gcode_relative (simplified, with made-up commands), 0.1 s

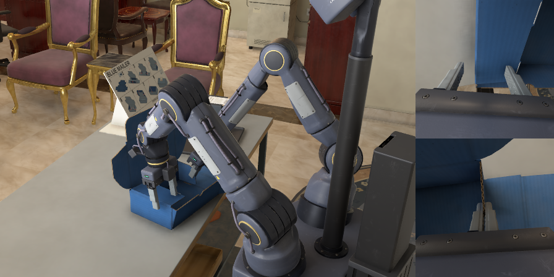R 534 -112 51, 45 0 -89, 1 -100 0, 2. L 462 114 92, -11 -8 -99, 4 -100 8, 73. Base. Camera -440 1104 945, 54 -72 -44, -79 -61 2

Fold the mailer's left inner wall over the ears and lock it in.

T1 G91 G1 X0.0 Y0.0 Z0.0 A0.0 B0.0 C0.0 S0.0
T2 G91 G1 X-1.5 Y3.5 Z7.0 A-1.1 B-2.1 C0.6 S77.3
